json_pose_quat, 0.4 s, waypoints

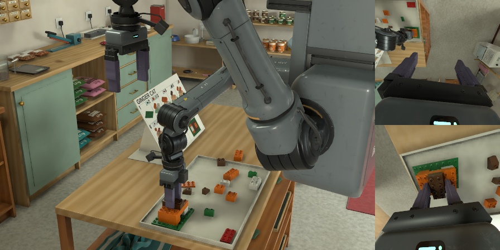R 476 -3 70, 0 0 -100, 15 -99 0, 38. L 440 230 533, 0 0 -100, 0 100 0, 94. Base. Camera -202 997 831, 49 -78 -38, -85 -53 0
{"right": {"position": [0.476, -0.003, 0.070], "rotation": [0.001, -0.997, -0.075, 0.000], "gripper": 0.038}, "left": {"position": [0.440, 0.230, 0.533], "rotation": [0.000, 0.000, 1.000, 0.000], "gripper": 0.094}, "base": [0.000, 0.000, 0.000]}

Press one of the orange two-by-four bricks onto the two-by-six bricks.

{"right": {"position": [0.474, -0.010, 0.095], "rotation": [0.000, -0.997, -0.076, 0.000]}, "left": {"position": [0.439, 0.230, 0.532]}}
